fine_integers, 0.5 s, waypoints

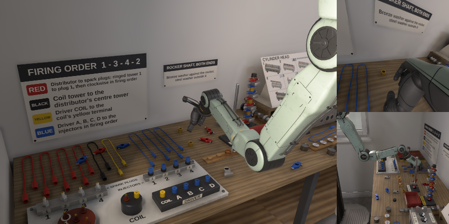R 742 -22 881, 21 27 -94, 78 -62 -1, 22, tips 22 28 129, 22 85 130, 8 52 89, -13 48 80. Base. Camera -290 581 1501, 82 -39 -41, -42 -91 2
74234,-2172,88087,-26523,-12829,-4664,2194,2249,2750,12858,2241,8474,13046,833,5234,8942,-1338,4842,7966,0,0,0

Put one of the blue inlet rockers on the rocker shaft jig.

73731,-2029,88592,-26586,-12903,-4795,2262,2264,2733,12926,2247,8476,12976,835,5234,8952,-1339,4796,7983,-116,1,1402
